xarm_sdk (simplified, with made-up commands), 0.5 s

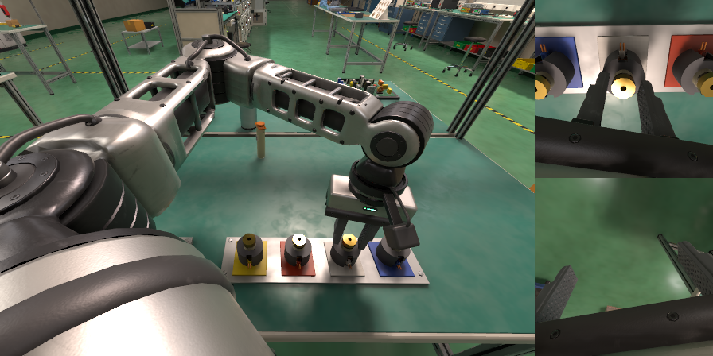R 250 -420 281, 0 1 -100, 20 98 1, 110. L 349 131 70, 0 0 -100, -56 83 0, 32. Base. Head 49 41. Camera 96 63 404, 50 56 -66, 75 -66 0
right.set_servo_cartesian([250.0, -420.1, 281.4, 179.6, 0.1, 168.6])
right.set_gripper_position(850)
left.set_servo_cartesian([349.2, 131.0, 69.6, 179.8, 0.0, -145.7])
left.set_gripper_position(248)
base.move(0.0, 0.0, 0.0)
head.move(48.6, 41.3)

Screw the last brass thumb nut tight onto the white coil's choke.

right.set_servo_cartesian([249.9, -420.3, 281.7, 179.6, 0.0, 168.6])
left.set_servo_cartesian([349.1, 130.8, 69.8, 179.8, -0.1, -92.2])
left.set_gripper_position(252)
